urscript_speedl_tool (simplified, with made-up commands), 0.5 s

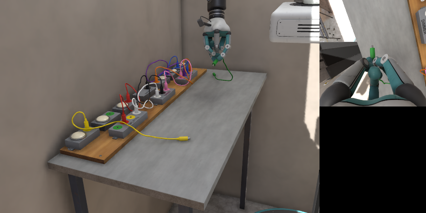R 204 283 1139, -5 91 -40, 17 41 90, 20, tips 0 22 111, -6 5 129, 7 7 145, 15 -17 84, -8 -3 144. Base. Camera 473, -2 38 92, 100 5 0

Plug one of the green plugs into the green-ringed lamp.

speedl(in_tool([0.034, -0.141, 0.016, -0.55, -0.60, -1.00]), a=5)
rq_move(226)
set_thumb([0.000, 0.000, 0.000])
set_index([0.000, 0.000, 0.000])
set_middle([0.000, 0.000, 0.000])
set_ring([0.000, 0.000, 0.000])
set_little([0.000, 0.000, 0.000])
set_base([0.000, 0.000, 0.000])
